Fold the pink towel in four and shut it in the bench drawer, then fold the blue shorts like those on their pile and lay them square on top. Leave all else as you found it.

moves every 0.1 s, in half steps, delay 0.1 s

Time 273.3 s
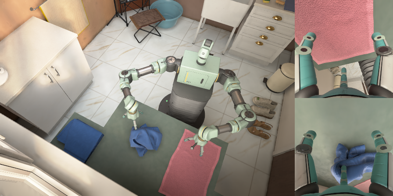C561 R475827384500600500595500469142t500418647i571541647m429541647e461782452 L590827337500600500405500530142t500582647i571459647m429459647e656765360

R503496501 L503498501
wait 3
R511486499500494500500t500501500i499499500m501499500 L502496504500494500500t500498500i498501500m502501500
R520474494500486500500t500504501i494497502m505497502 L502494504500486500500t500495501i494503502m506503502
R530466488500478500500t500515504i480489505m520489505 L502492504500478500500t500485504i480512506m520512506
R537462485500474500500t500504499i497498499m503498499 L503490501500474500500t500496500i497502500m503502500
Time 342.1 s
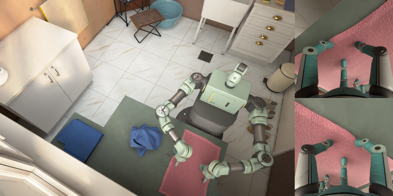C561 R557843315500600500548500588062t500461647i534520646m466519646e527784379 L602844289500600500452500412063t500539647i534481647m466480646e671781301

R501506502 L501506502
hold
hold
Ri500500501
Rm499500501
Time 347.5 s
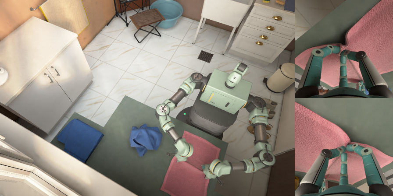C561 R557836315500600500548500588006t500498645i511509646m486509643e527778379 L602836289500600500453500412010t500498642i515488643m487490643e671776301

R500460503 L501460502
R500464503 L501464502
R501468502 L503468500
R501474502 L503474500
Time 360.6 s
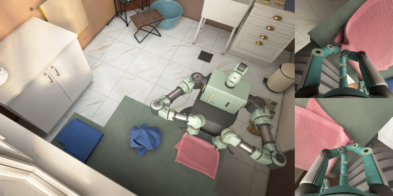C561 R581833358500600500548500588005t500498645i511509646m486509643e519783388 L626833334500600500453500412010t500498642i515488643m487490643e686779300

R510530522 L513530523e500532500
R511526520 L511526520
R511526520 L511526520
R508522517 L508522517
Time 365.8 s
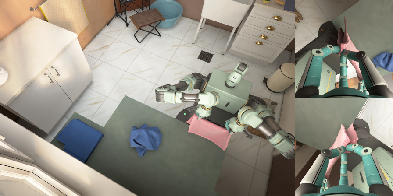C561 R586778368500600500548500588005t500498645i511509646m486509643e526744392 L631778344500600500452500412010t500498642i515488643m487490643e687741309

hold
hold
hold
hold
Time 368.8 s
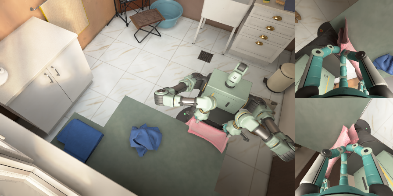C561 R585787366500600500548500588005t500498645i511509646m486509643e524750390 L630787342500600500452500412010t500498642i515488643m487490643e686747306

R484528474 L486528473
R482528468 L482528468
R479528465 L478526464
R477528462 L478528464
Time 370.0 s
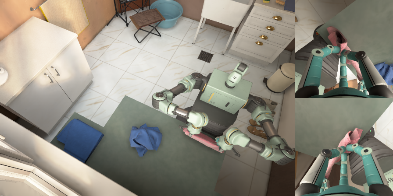C561 R574803347501600502548497588005t500498645i511509646m486509643e521760389 L619803323502600502453503412010t500498642i515488643m487490643e684757303

R476532458504500499500 L476534458
R474534459 L476534458504500499500
R474536459504500499500 L477534459504500499500e482532494
R474536459 L477536459
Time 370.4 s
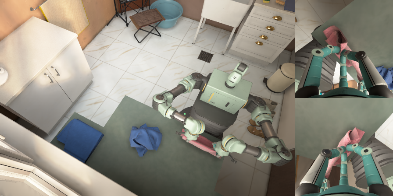C561 R571808341502600504547495588005t500499645i511509646m486509643e522762388 L615808317502600504453505412010t500498642i515488643m487490643e683759302

R476536458503500497500 L477536459503500497500
R477536459503500497500 L477536459503500497500
R477536459503500497500 L476536458503500497500
R476536460503500497500 L477536459503500497500
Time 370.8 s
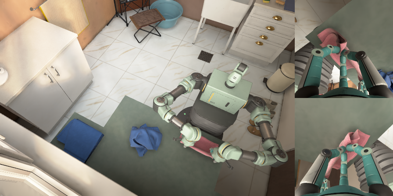C561 R567814334504600507547493588005t500499645i511509646m486509643e523765386 L611814310504600507453508412010t500498642i515488643m487490643e679764302

R476536460 L477536459503500497500
R476536460503500497500 L479536461503500497500
R477534462504500499500 L477536459503500497500
R477534462504500499500 L479534461504500499500
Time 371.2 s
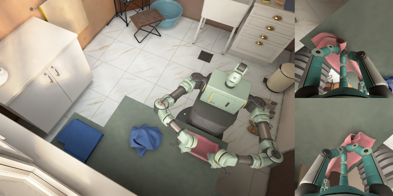C561 R563820327505600509547490588005t500499645i511510646m486509643e524769383 L608820303505599509453510412010t500498642i515488643m487490643e675767302

R477534462504500499500 L479534461504500499500
R478534464503500497500 L480532462504500499500
R478532464503500497500 L480532462503500497500
R479530465503500497500 L481532464503500497500
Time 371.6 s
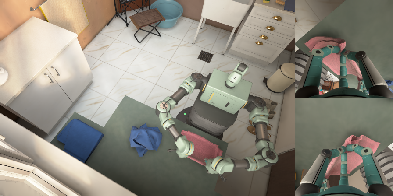C561 R559827320506599512547487587005t500499645i511510646m486509643e528772379 L603827296506599512453514413010t500498642i515488643m487490643e669770302

R479530465503500497500 L481530467
R481528467 L481528467502500499500
R482528468503500497500 L482526468503500497500
R482526468 L484526467
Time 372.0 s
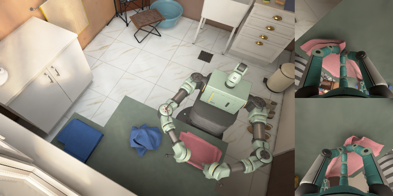C561 R556831315508599513547485587005t500499645i511510646m486509643e531774375 L600831291507599514453516413010t500498642i515488643m487490643e665772303

R482524471504500499500 L483524470503500497500
R482522471 L485524471
R484520474 L486520473502500499500
R485518476502500499500 L485518476502500499500
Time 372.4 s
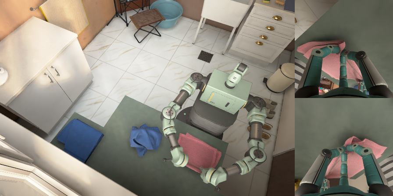C561 R552836309509598516547482587005t500499645i511510646m486509643e537776370 L597836285509598516453518413010t500498642i515488644m487490643e657775305

R487516477502500499500 L488518476502500499500
R488516479 L488516479502500499500
R488514482 L491514482
R493508488 L494508489
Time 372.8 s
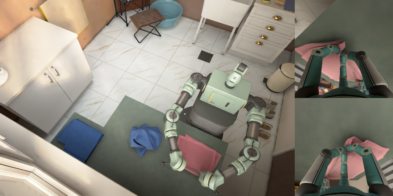C561 R550839306509598517546481586005t500499645i511510646m486509643e541777367 L595839281509598517453520414010t500497642i515488644m487489643e651776307

R496502495500502500500 L499504496500500500500
hold
hold
hold
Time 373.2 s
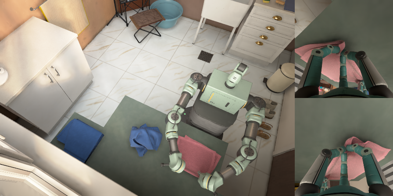C561 R550840304510598517547481586005t500499645i511510646m486509643e544778365 L594840280509598518453520414010t500497642i515488644m487489643e648778309

hold
hold
L503496503
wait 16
Ri468478472m526484480 Lt500480485
Rt500513489i477484482m518489488 Lt500491492i482514488m517513488
Rt500489499i498496496m501499499 Lt500515502i499504499m500503499
Rt500477501i514505501m488506503 Lt500528504i511497503m487495503
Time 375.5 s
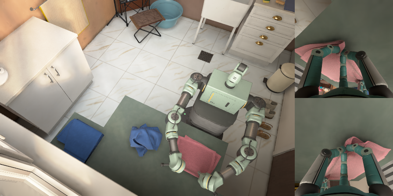C561 R550840304510598517547481586006t500497645i511509646m486508643e544778365 L594840280509598518453520414009t500499642i515489644m486490643e648777309

Rt500472502i517509502m486510504 Lt500533504i513493503m486492504
Rt500477502i517510502m486509503 Lt500525502i513492503m486491503
Rt500489501i508505501m494504501 Lt500510500i506496501m494496501
Rt500498500 Lt500501500
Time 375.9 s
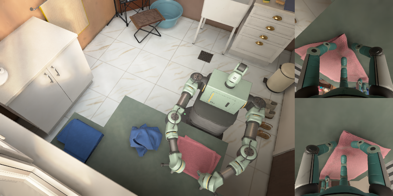C561 R549840304510598517547481586047t500468646i527515647m473516647e544778365 L594840280509598518454520414048t500533646i527484647m473484646e648777309

R503496503t500499500i501501500m499501500 Lt500500501i501499500m499499500
R501486502498500501500 L501488502498500501500t500501500
R500474500495500504500t500496500i504502500m496502500 L500476500494500502500t500503500i503498500m497498500
R497460500491500505500m497502500 L502464499493500503500t500503500
R498452501489500506500t500496500m497502500 L503458497491500505500t500504500i503498500m497498500
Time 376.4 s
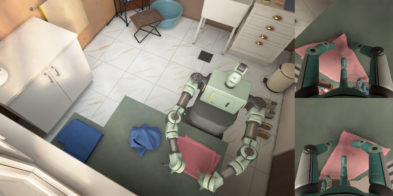C561 R549838304509598516547481586052t500466647i529517647m471517647e544777365 L594839279509598517453519414052t500534646i529483647m471483647e648777309

R498450504489498506500t500498500i502501500 L507456499489500506500
R499450508489498506500 L507452499489500506500
R497450515491500505500 L511452504489500506500i501500500m499500500
R499452524491500505500e469484525 L516452507491500505500
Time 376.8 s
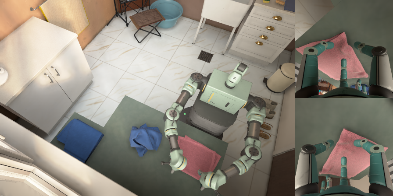C561 R549830304505599510547489588059t500463647i532519647m468519647e539771369 L595831278506599511453512413059t500538647i532481647m468481647e654771307

R499452534493500503500 L523452512491500505500
R500454544493500503500 L529454517491500505500
R500458551493500503500 L535456521
R501462558493500503500 L537458524494500505500
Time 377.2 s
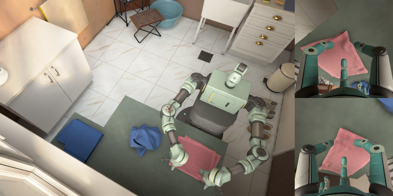C561 R548824308503600506547493588059t500463647i533519647m468519647e533769374 L597825279504600506453507412059t500538647i532481647m468481647e660768305

R502466563493500503500 L539464525494500505500
R500472564495500504500 L540468527494500505500
R501478561495500504500 L539474525494500502500
R503482554 L535478524496500501500
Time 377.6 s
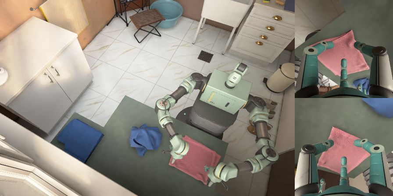C561 R548818318501600501548499588059t500463647i533519647m468519647e524766384 L604819283501600502453502412059t500538647i532481647m468481647e672764303

R503488539 L524484517
R502492522 L513490510498500501500
R502496509500500500500
L503498503
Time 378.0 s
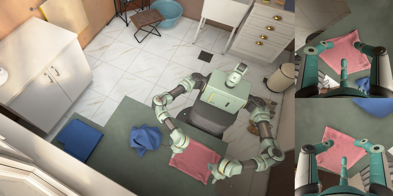C561 R548816324500600500548500588059t500463647i533519647m468519647e521766388 L607816286500600500453500412059t500538647i532481647m468481647e676763302

hold
hold
R510500515 L503502513
R521502529 L503506526
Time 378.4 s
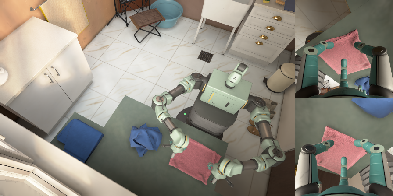C561 R548816324500600500547500588059t500463647i533519647m468519647e521766388 L607817286500600500453500412059t500538647i532481647m468481647e676763302

R532506543 L505512537
R540510550 L507514546
R545514556 L508518551e508528494
R549518561 L507522556e508530494
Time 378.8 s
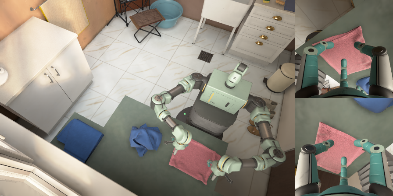C561 R553818330500600500547500588059t500463647i533519647m468519647e519767390 L608819291500600500453500412059t500538647i532481647m468481647e677764302

R552522564 L507526559
R553526565 L508528561
R554530567 L508532561
R554534567 L509534562
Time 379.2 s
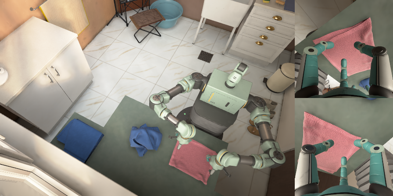C561 R562822341500600500547500588059t500463647i533519647m468519647e516772393 L609824302500600500453500412059t500538647i532481647m468481647e679769301

R553538565 L508536561
R553540562e497550497 L509538559
R551542559e501552494 L508538558
R549544558e504550492 L510538556e496528498
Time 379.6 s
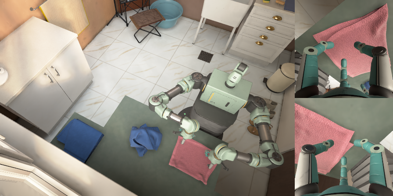C561 R570828350500600500547500588059t500463647i533519647m468519647e516776393 L610829310500600500453500412059t500538647i532481647m468481647e680773300

R547544555 L509538552e496540498
R544542552 L509536549e494536499
R541540547 L508536545e494534499
R536540541e508530491 L508534542e494532499
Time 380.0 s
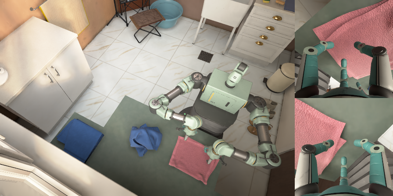C561 R577835358500600500548500588059t500463647i533519647m468519647e516783392 L611836318500600500453500412059t500538647i532481647m468481647e679778300

R531538534e509536492 L506530536e496528498
R525534528e508532494 L507526531
R518530519e503530497 L504522520
R509520511 L502518512
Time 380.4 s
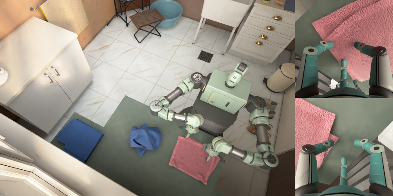C561 R582842363500600500548500588059t500463647i533519647m468519647e518789390 L612841323500600500453500412059t500538647i532481647m468481647e678783300

R504514505 L501512504
R501510502 L501510502
R501506502
hold
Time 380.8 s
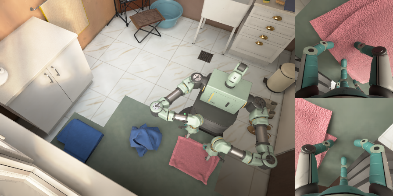C561 R582845364500600500548500588059t500462646i533519647m468519647e518792390 L612843324500600500453500412059t500538646i533482647m468482646e678785300

hold
R501502502 L501504502i500499500
R501504502
L503504500500502500500
L507504499t500499500
L510504497500504500500m499499500
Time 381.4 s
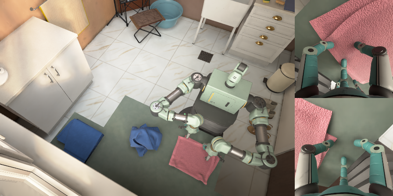C561 R582845364500600499548501588059t500463646i533519647m468519647e518792390 L613844324500600500452500412059t500538646i532481646m467482646e678785300

L513504494500504500500m499499501
L517504492500506500500m500499501
Rt500499501 L519504492500506500500i503499501m502498501
L522504490502508499500
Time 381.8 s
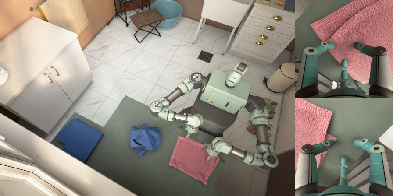C561 R582845364500600499548501588059t500463646i532519647m468519647e518792390 L614844323499600500450499414059t500537646i529481646m463482647e681785300

L522504490502508499500i505500502m505498500
L525504490500508497500t500501501i506500502m507498500
L525504490499508498500m508499499
L525504490i507500501m509499499
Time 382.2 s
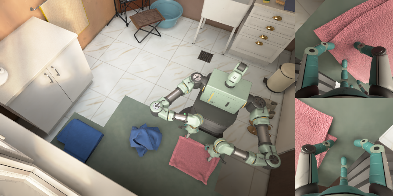C561 R582845364500600499547501588059t500463647i532519647m468519647e518792390 L617844322499600500446500416060t500537647i530481647m463481647e684785300

L522504490499506498500i507499501
L522504490499506498500i507499501m508499499
L521504491499506498500
L519504492499506498500i507499501m506500499
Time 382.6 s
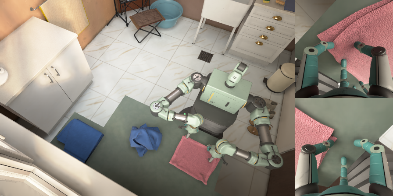C561 R582845364500600499547501588059t500463647i532519647m468519647e518792390 L619844320499600500443499418059t500538647i532482647m468480647e687784300

L515504493t500500499i506498501
L512504496
L510504497502502499500
Lm503500500
